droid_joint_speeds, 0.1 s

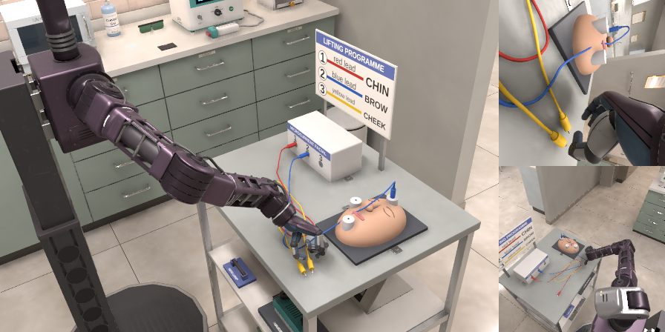R joints 52 75 -92 93 17 -64 67, 403 -528 32, -24 -55 -80, 92 -40 0, 12, tips 14 22 90, 14 57 92, 5 37 63, -8 34 56, -18 33 50. Torso joints 733. Base. Camera -94 -1254 938, 36 74 -57, 87 -48 -8

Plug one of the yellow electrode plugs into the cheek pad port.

[-0.16, -0.21, -0.03, -0.28, -0.12, 0.12, 0.17, 0.85, 0.000, 0.000, 0.000, 0.000, 0.000, 0.000, 0.000, 0.000, 0.000, 0.000, 0.000, 0.000, 0.000, 0.000, 0.000, 0.000, 0.000, 0.000, 0.00]
